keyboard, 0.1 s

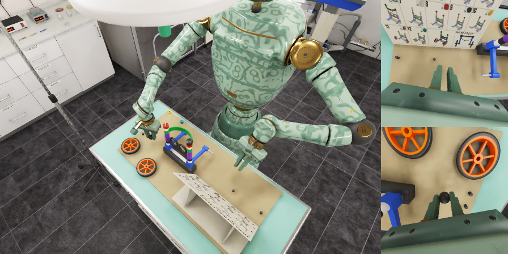R -217 898 655, 0 100 0, -93 0 36, 25. L 183 828 445, -42 85 -32, -60 0 80, 14. Base. Camera 958, -2 78 62, 100 2 0

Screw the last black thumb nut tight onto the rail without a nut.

R> d7 r18 q4 x25
